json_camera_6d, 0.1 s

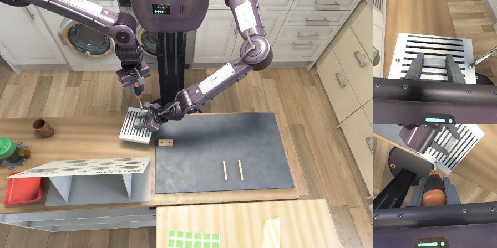R -195 -137 932, -4 49 87, -83 46 -30, 29. L -212 -9 1023, -79 19 58, 15 -86 48, 39. Base. Camera 1000, 4 -49 -87
{"right": {"position": [-0.195, -0.137, 0.932], "rotation": [0.551, 0.738, -0.389, -0.833, 0.465, -0.299], "gripper": 0.029}, "left": {"position": [-0.212, -0.009, 1.023], "rotation": [-0.593, -0.472, -0.652, 0.153, -0.861, 0.484], "gripper": 0.039}, "base": [0.000, 0.000, 0.000]}

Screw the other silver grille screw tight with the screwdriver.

{"right": {"position": [-0.195, -0.137, 0.933], "rotation": [0.861, 0.459, -0.219, -0.507, 0.743, -0.437], "gripper": 0.000}, "left": {"position": [-0.212, -0.008, 1.026], "rotation": [-0.599, -0.472, -0.647, 0.152, -0.860, 0.487], "gripper": 0.030}, "base": [0.000, 0.000, 0.000]}
